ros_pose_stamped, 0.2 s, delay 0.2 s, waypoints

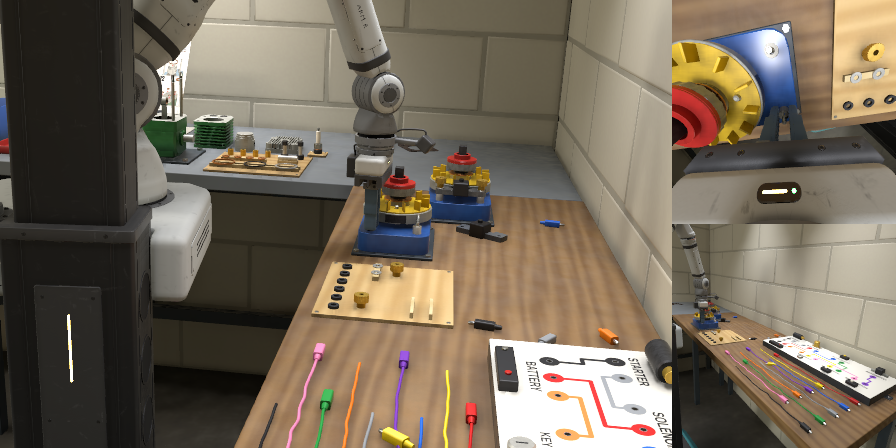R 262 -388 50, 0 0 -100, -98 22 0, 13. Base. Camera -1195 -299 473, 96 -2 -28, -1 -100 4
pose: {position: {x: 0.2620, y: -0.3881, z: 0.0503}, orientation: {x: -0.624, y: 0.781, z: -0.001, w: 0.001}}
gripper: {position: 0.0132}
base: {forward: 0.0000, left: 0.0000, turn_left: 0.000}

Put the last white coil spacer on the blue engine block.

pose: {position: {x: 0.2621, y: -0.3881, z: 0.0499}, orientation: {x: -0.627, y: 0.779, z: -0.001, w: -0.001}}
gripper: {position: 0.0212}
base: {forward: -0.0001, left: 0.0000, turn_left: 0.000}
